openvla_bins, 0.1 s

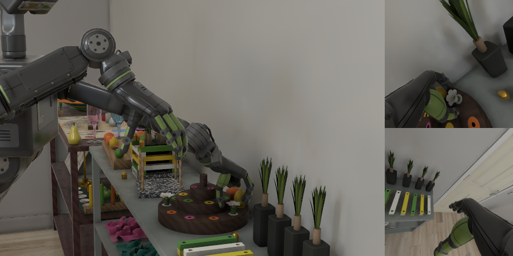R -77 43 1134, -1 98 20, 97 5 -23, 96, tips 15 -12 123, 21 106 124, 4 106 125, -13 107 122, -28 104 102. L 114 199 1595, 3 94 33, -93 14 -33, 54, tips 15 -12 124, 23 -81 125, 6 -80 125, -10 -40 65, -22 -39 58. Base. Camera 580, 1 -98 -19

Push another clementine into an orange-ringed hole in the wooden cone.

128 128 128 128 128 128 255 128 128 128 128 128 128 128 128 128 128 128 128 128 128 128 126 115 131 128 128 128 141 128 128 128 128 128 128 128 128 128 128 128 128 128 128 128 128 128 128
